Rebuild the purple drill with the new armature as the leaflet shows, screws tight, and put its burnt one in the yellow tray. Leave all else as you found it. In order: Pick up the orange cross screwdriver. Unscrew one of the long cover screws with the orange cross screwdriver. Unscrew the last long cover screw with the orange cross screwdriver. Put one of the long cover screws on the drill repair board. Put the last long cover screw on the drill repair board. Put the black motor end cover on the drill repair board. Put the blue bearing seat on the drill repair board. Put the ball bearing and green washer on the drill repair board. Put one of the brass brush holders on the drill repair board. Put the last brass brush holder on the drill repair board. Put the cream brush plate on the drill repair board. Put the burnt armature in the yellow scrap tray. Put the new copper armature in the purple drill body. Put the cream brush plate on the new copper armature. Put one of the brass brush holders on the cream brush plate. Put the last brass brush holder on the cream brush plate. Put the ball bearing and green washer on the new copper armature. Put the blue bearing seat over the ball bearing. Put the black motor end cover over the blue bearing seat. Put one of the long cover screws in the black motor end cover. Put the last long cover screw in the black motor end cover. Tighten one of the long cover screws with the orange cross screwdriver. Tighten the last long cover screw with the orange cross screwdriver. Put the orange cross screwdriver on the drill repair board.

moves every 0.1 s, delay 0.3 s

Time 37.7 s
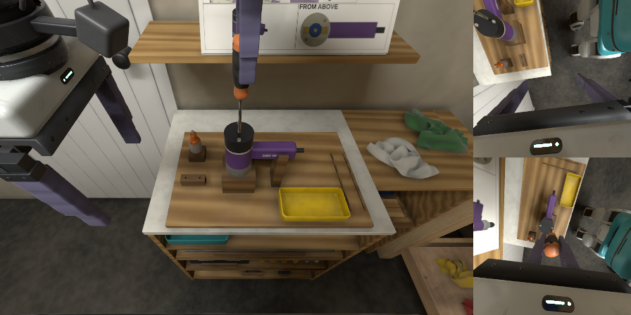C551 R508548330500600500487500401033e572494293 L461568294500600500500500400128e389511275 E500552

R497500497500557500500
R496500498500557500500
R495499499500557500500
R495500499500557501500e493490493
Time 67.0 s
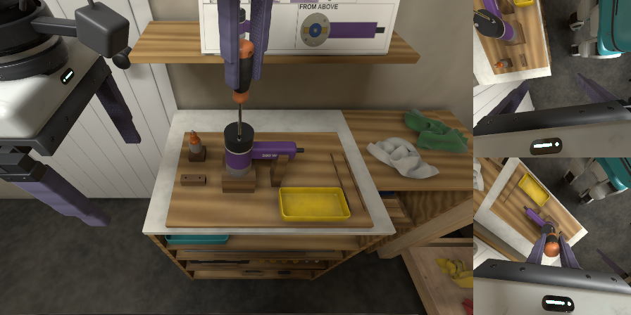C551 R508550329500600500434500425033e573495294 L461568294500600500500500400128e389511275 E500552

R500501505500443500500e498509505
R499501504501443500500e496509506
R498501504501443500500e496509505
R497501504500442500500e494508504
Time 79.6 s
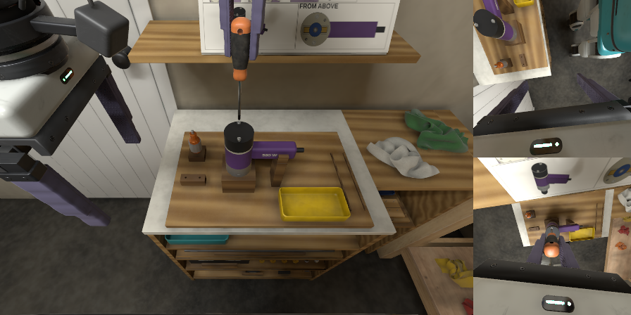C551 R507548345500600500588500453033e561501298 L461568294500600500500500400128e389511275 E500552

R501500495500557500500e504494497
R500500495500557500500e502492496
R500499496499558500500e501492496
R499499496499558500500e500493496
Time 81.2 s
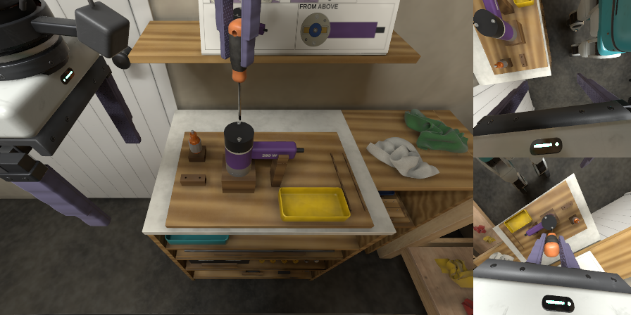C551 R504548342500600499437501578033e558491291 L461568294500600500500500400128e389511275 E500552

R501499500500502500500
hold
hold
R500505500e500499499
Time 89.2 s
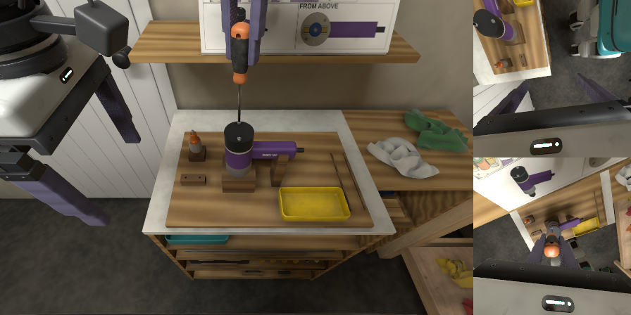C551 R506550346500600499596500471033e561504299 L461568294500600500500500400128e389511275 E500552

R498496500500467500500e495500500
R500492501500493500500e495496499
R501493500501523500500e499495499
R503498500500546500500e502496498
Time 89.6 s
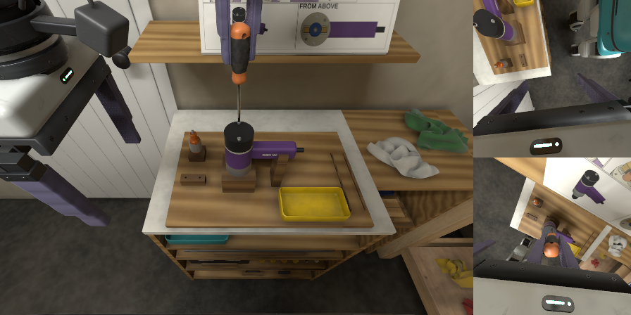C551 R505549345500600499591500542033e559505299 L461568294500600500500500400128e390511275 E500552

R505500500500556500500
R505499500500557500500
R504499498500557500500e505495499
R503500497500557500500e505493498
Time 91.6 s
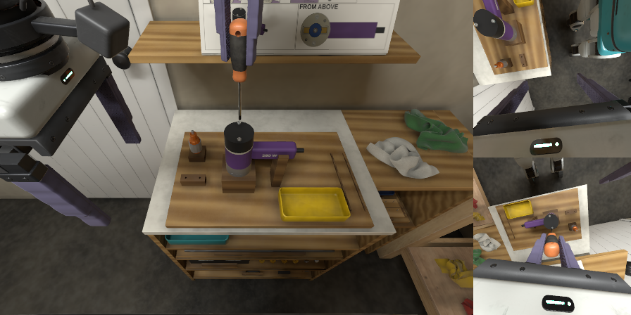C551 R505548342500600500415500553033e560492292 L461568294500600500500500400128e389511275 E500552

R499500502501532500500
R500500501500510500500
hold
R500500500500500500500
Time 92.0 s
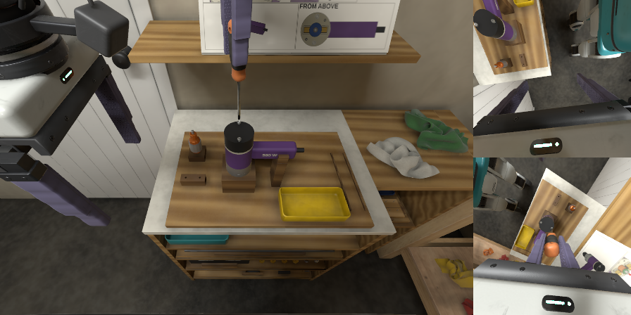C551 R504548343500600500471500596033e557491291 L461568294500600500500500400128e390511275 E500552

hold
hold
R500504500
R500508499500497500500
R501506498500476500500e504501502
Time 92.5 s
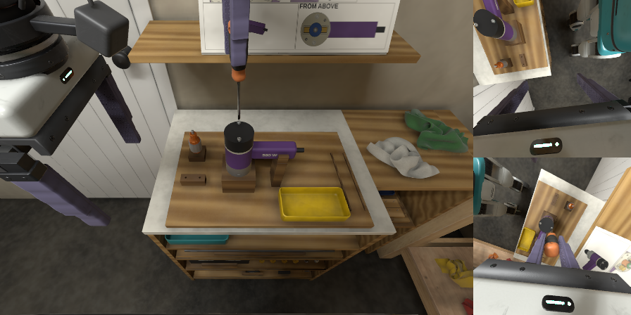C551 R504548343500600500473500596033e557491291 L461568294500600500500500400128e389511275 E500552

R502502497500453500500e505502503
R503501497500444500500
R504501498500443500500
R504501499500443499500e507506504
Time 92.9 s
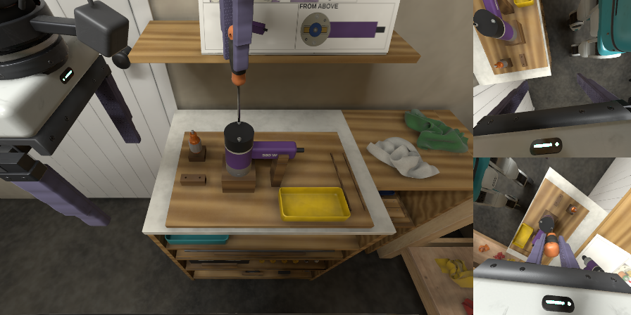C551 R504550342500600500440500580033e559491292 L461568294500600500500500400128e389511275 E500552

R505501499500443499500e505505504
R505501500500443500500e505506505
R505501501500443500500e505507505
R504501502500443499500e502507504
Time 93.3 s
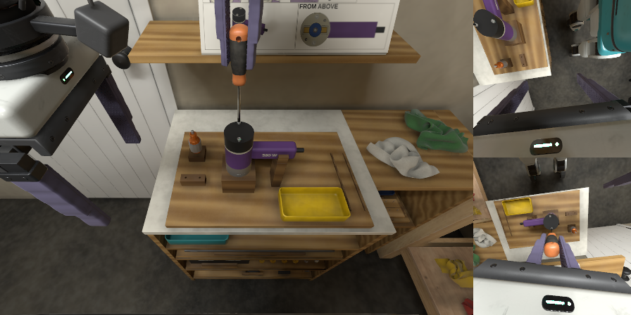C551 R506550341500600500400500504033e563494294 L461568294500600500500500400128e390511275 E500552

R504501503500443499500e501507504
R503501504500442499500e500508504
R503501504500442499500e499508504
R501501505500443500500e498507503
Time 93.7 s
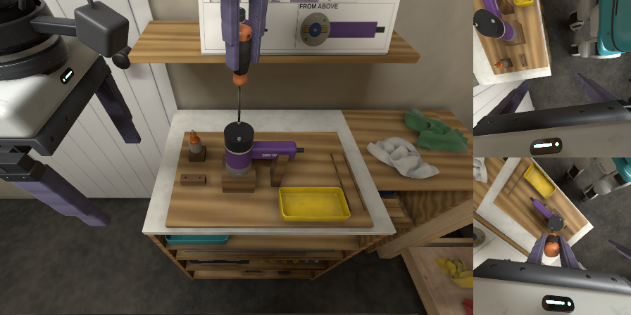C551 R507550342500600500434500425033e565497296 L461568294500600500500500400128e390511275 E500552

R500501505500443500500e496506503
R499500504501443499500e495506503
R498500504501442500500e496506503
R498500504500442500500e495505502
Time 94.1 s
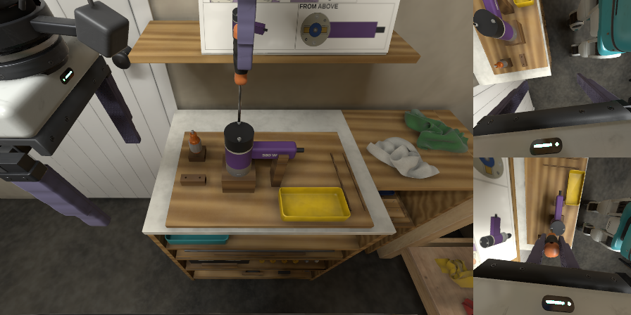C551 R508550344499600499516499401033e564501297 L461568294500600500500500400128e389511275 E500552

R497500503500443500500e494504501
R496500502501443500500
R496500501501443500500
R496500500500442500500e496503501
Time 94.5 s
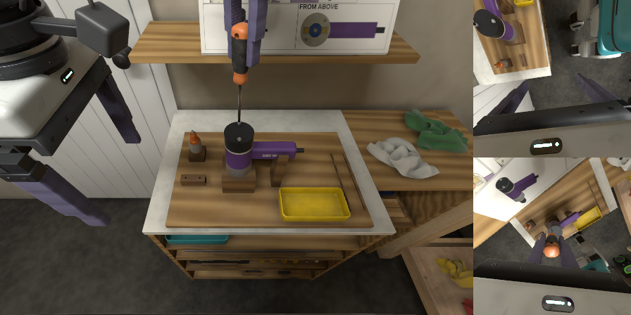C551 R507550345500600499587500451033e562503298 L461568294500600500500500400128e389511275 E500552

R496500500500446500500e496501500
R497496500500467500500
R499492500500493500500
R502493500501523500500
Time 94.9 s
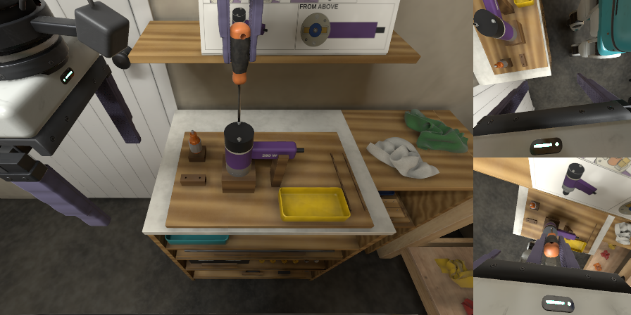C551 R505550345500600500594500534033e560505299 L461568294500600500500500400128e389511275 E500552

R504497500500547500500
R505500500500556500500e504496498
R504500499500557500500e505494497
R504499498500557500500e505495499
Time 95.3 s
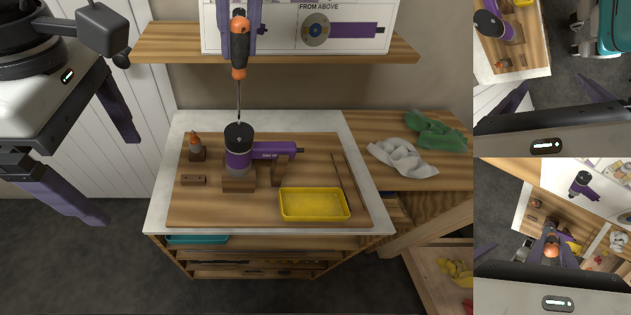C551 R506547346500600500600500507033e559504299 L461568294500600500500500400128e389511275 E500552

R504499497500557500500e505495499
R503500497499557500500e505495497
R502500496499557500500
R501500496500558500500
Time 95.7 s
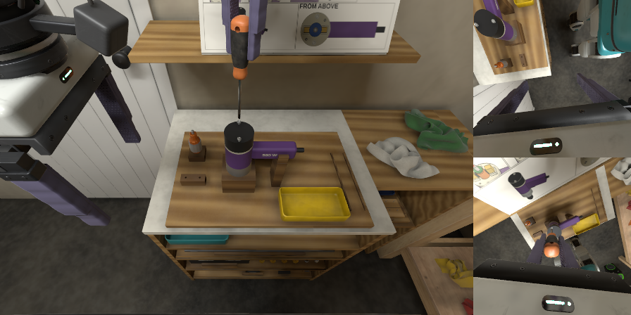C551 R507547345500600500569500427033e562501298 L461568294500600500500500400128e389511275 E500552

R500500496500558499500e503493496
R499499495499557500500e501491495
R498499495500557500500e501492496
R498500497500557500500e500493496
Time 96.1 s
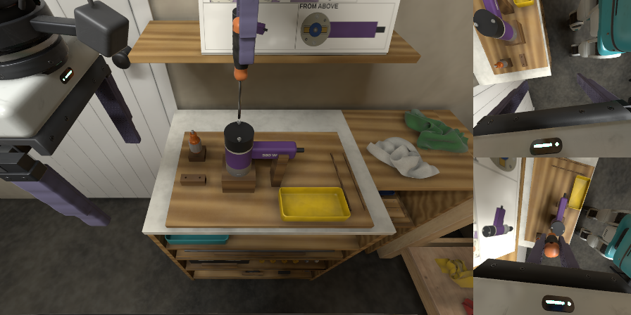C551 R508548343500600500487500401033e564499297 L461568294500600500500500400128e389511275 E500552

R497500498500558500500
R496500498500558500500
R496500498500557500500e495493495
R496500499500557500500e494491494
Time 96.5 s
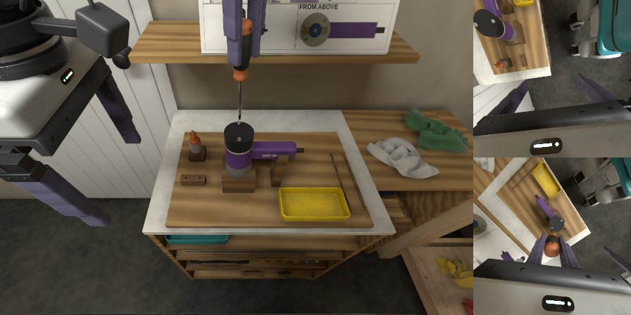C551 R507548342500600500415500448033e563496295 L461568294500600500500500400128e389511275 E500552

R495499501500557500500e493493495
R496499502500557500500e493494496
R497500502500558500500e493495496
R497500503501558500500
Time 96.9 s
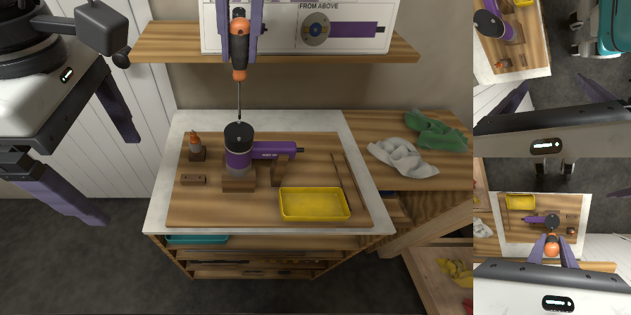C551 R505548341500600500406500533033e561493293 L461568294500600500500500400128e389511275 E500552

R498499504501553500500
R499499502500532500500
R499500501500511500500
hold
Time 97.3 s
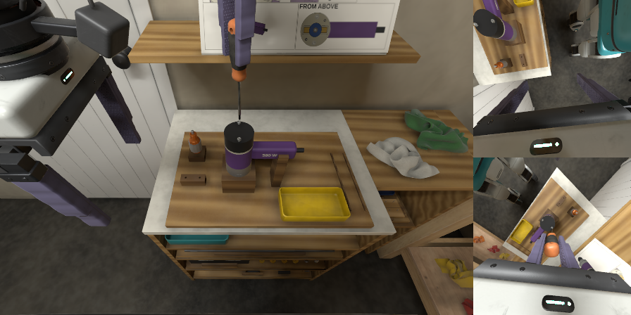C551 R504548343500600500464500593033e557491291 L461568294500600500500500400128e389511275 E500552

hold
R501505500
R501508500500496500500e503499500
R501506499500476500500e504501501
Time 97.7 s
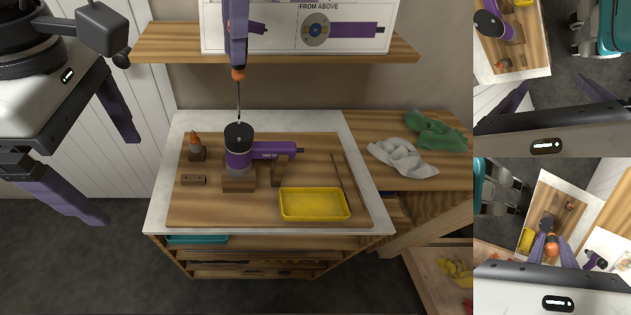C551 R503548343500600500473500596033e557491291 L461568294500600500500500400128e389511275 E500552

R502503497500454500500e508503502
R503502497500444500500
R504501498500442500500
R505501499500443500500e508506504
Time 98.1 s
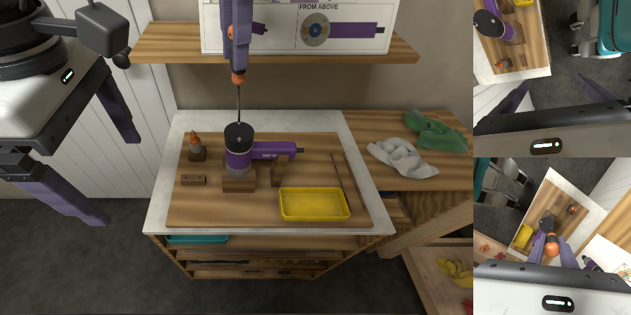C551 R504550342500600500440500580033e559492292 L461568294500600500500500400128e390511275 E500552

R505501500500443500500e506505503
R504501500500443499500e505507504
R504501501501443499500e504507505
R504501502500442500500e504507504
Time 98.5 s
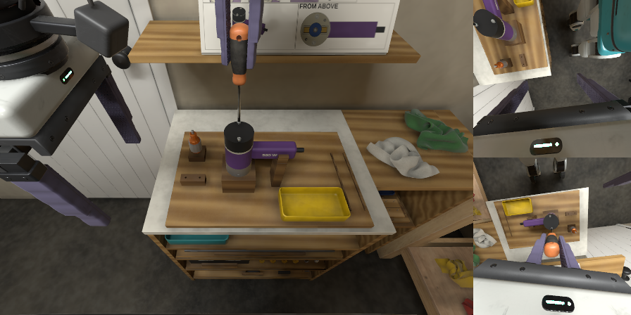C551 R506550341499600500400499504033e563494294 L461568294500600500500500400128e389511275 E500552

R504501504500442500500e503507504
R503501504500443500500e501507504
R502502504501443499500e500508504
R501502504501443499500e499507503
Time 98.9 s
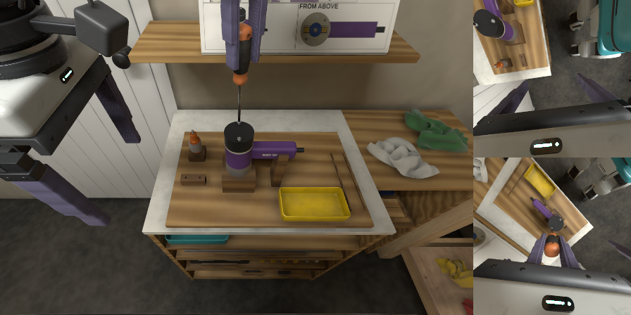C551 R507550342499600500434499425033e565498296 L461568294500600500500500400128e389511275 E500552

R501502505500443500500e497507504
R500502505500442500500e496507504
R498502505501442500500e495506503
R497502504501443500500e496505502
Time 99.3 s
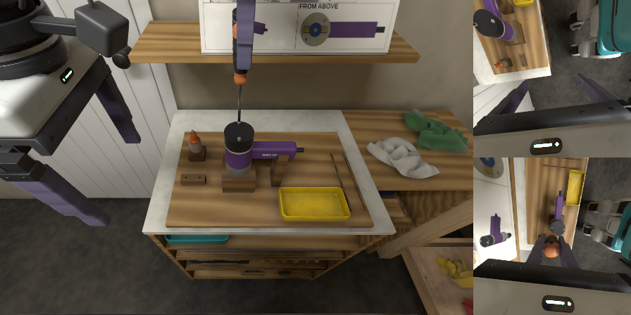C551 R508550344500600499516500401033e564501298 L461568294500600500500500400128e389511275 E500552

R497502503501443500500e496505503
R496502502501442500500
R495502502500443500500
R495502501500443499500e494503500
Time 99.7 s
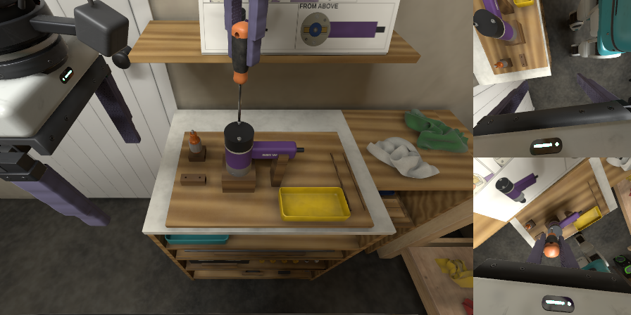C551 R507550345500600500587500451033e562503299 L461568294500600500500500400128e390511275 E500552

R496502500500446500500e497501500
R498502500500467500500
R499502500500489500500
hold
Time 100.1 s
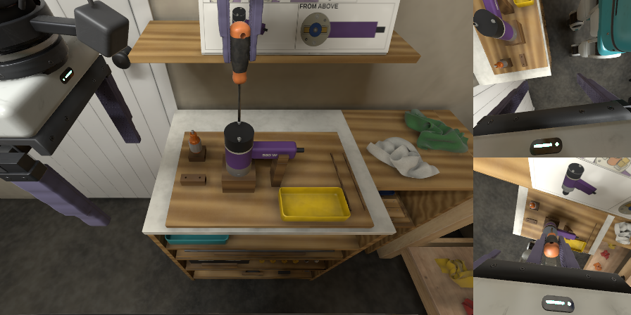C551 R505550346500600500594500534033e560505299 L461568294500600500500500400128e390511275 E500552

hold
R500495501
R502488500
R511483496501502500500
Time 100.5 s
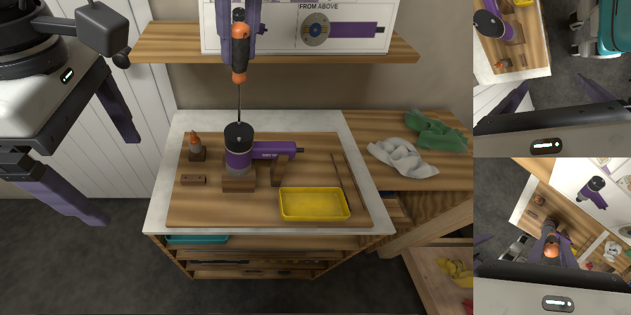C551 R505550345500600500590500544033e559505299 L461568294500600500500500400128e389511275 E500552

R523484492501504500500 L501500500500499500460
R536491488500505500500 L507501505500499500460
R544498486499506500500e550494493 L513503511500500500460
R548502485498507500500e552492487 L522505518
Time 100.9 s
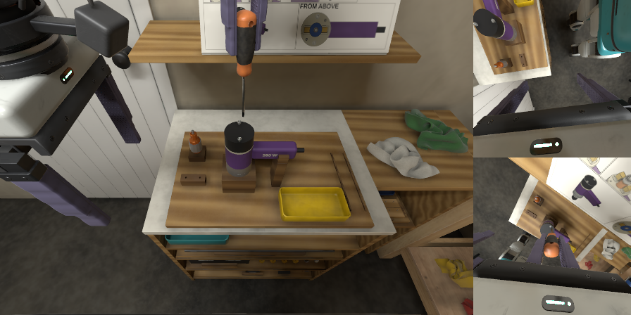C551 R510544344500600501591500541033e565502298 L462568294500600500501500400128e390511275 E500552

R549502484499507500500e550497486 L531507524500500500460
R549501484499506500500e547497482 L537509530501500500460
R548501484499506500500e544495478 L541510533501500500460
R548501484499507500500e541500478 L542510534501500500460
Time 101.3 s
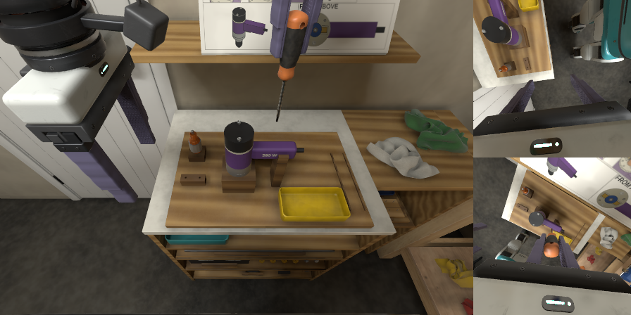C551 R531544338500600501595500532033e588501294 L471570302500600499501499400088e399510283 E500552

R549502484499507499500e539505478 L541510534501500500460
R549502484499507499500e537508477 L541510534501500499460
R548501484499507500500e534509476 L540510532501500499468
R548502484499506500500e532511474 L534512527
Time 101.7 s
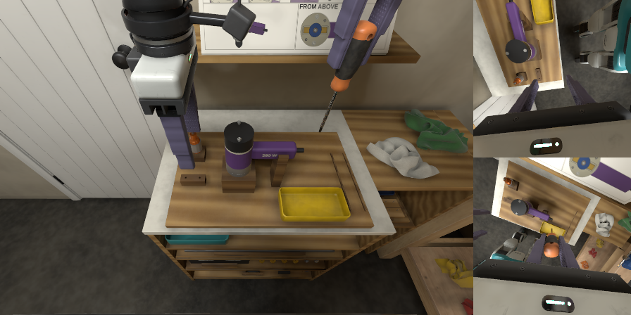C551 R553545331500600500598500522033e607501284 L489574317499600499501499400052e418510295 E500552

R548502485500506499500e529512474 L526515520
R547501485500506499500e527512473 L515514512
R545501485499506500500 L507511506
R539501487499506500500 L502506503
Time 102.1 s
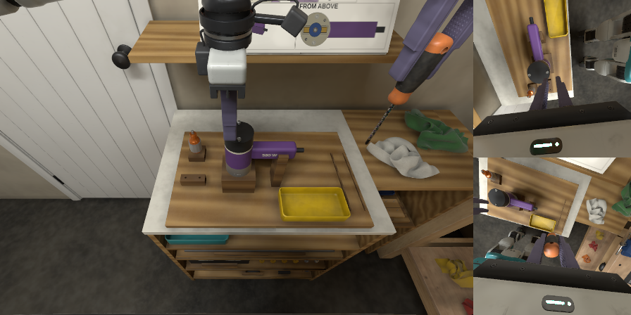C551 R574546324500600500599500512033e622506272 L504580329499600499501499400020e435514301 E500552

R533501490500505499500
R526501491500503499500
R521500493500502499500
R512500496
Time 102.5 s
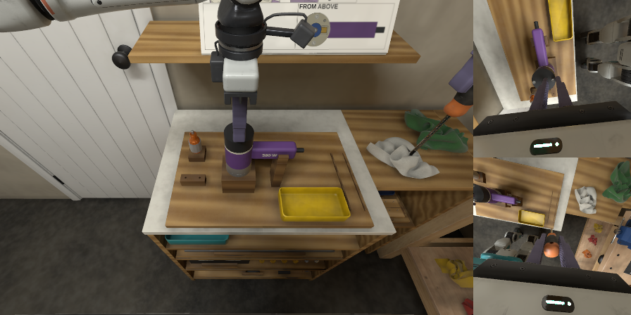C551 R592546318499600500600501503033e631511263 L505583331500600500501500400020e436515301 E500552

R503500499500501500500 L500500500
hold
hold
L500503498
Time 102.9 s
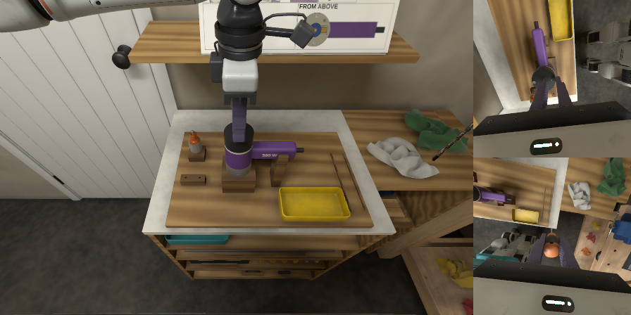C551 R598547316500600500600500501033e633513259 L505583331500600500501500400020e436515301 E500552

L500507498
L500509499
L500508500
L500504500
hold
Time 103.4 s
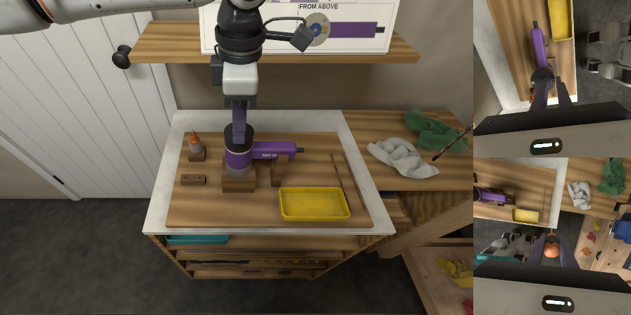C551 R598547316500600500600500501033e633513260 L505585330500600500501500400020e436517302 E500552

hold
L500500500500500500480
hold
hold
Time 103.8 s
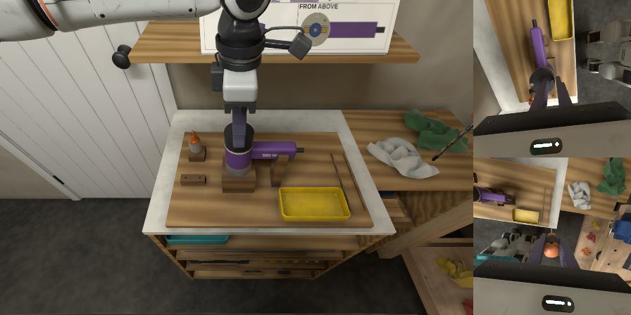C551 R598547316500600500600500501033e633513260 L505587330500600500501500400020e436517302 E500552

hold
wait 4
L500497500
L500495500
hold
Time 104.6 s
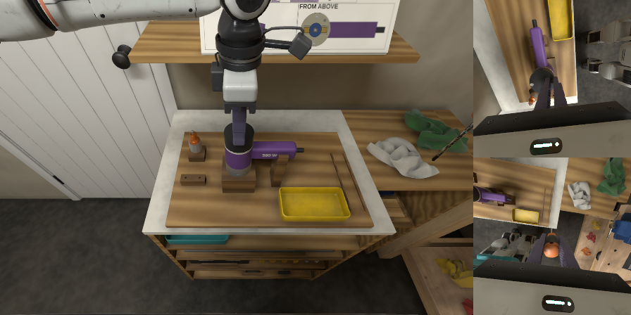C551 R598547316500600500600500501033e633513260 L505587330500600500501500400008e436517302 E500552

hold
hold
hold
hold
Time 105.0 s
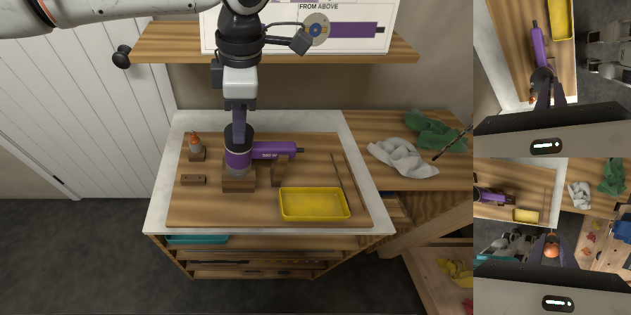C551 R598547316500600500600500501033e633513260 L505586330500600500501500400008e436517302 E500552

L500492500
L500484500
L500476500
L498472500
L487477504
L474487507e481492495
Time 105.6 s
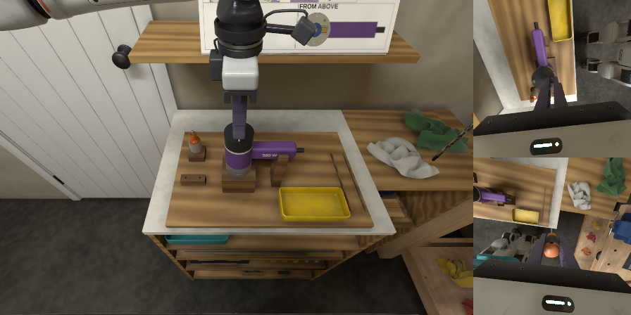C551 R598547316500600500600500501033e633513260 L505579330500600500501500400008e436514301 E500552

L462498510e470498494
L456510511e466506494
Re500498498 L464529508
L476543503
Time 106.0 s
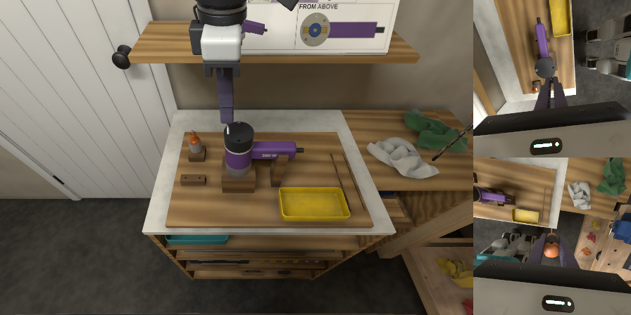C551 R598547316500600500600500501033e633513260 L495573333500600501501500400008e428511299 E500552

L483549500
L487551499
L488552499
L490550499e493521500
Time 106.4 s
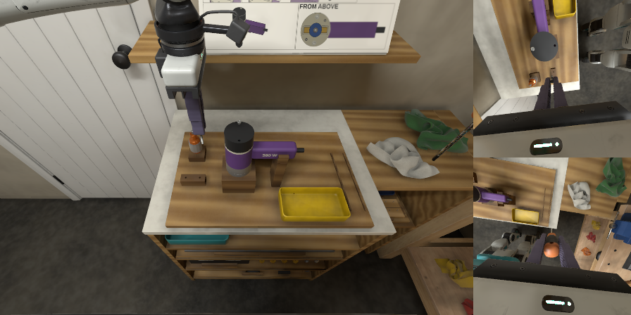C551 R598547316500600500600500501033e633513259 L482589334500600500501500400008e417520297 E500552

L493543499e496517500
L497534500500500500500e500515501
L499524500
L500514500
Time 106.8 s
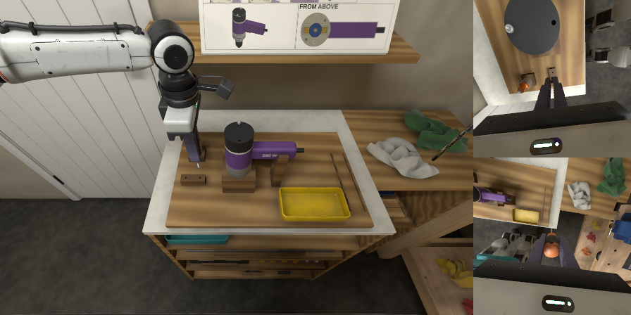C551 R598547316500600500600500501033e633513259 L478611334500600500501500400008e414530298 E500552

L500507500
hold
hold
hold
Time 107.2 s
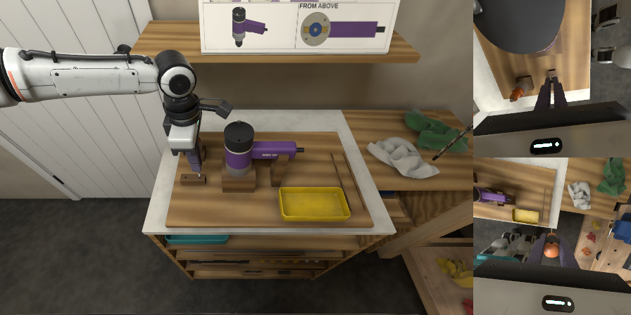C551 R598546316500600500600500501033e633513259 L478619334500600500501500400008e415533298 E500552

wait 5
L500501500
L500503500
L500505499
L500505500
L500505500
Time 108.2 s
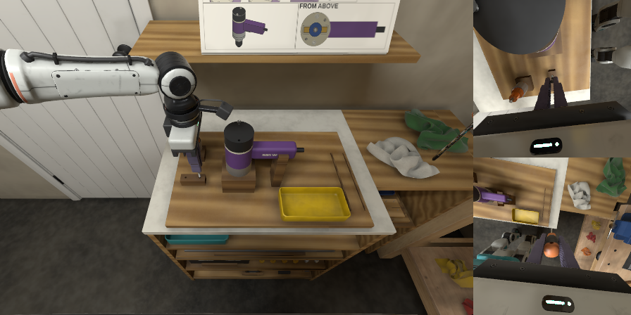C551 R598546316500600500600500501033e633513259 L478619334500600500501500400008e415534298 E500552

L500505500
L500505500
L500505500
L500505500
